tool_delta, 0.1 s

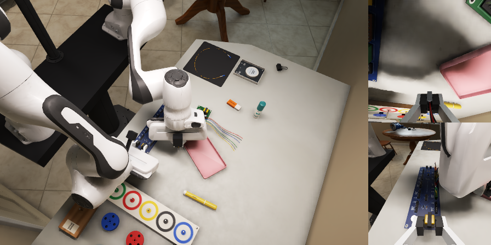R -125 805 355, 43 44 79, 88 -3 -47, 16. L 11 804 364, 4 95 -30, 100 -4 0, 7. Camera 859, 3 87 49, 100 -4 0

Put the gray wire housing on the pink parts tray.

R505498491505491489500 L497526503494496483493
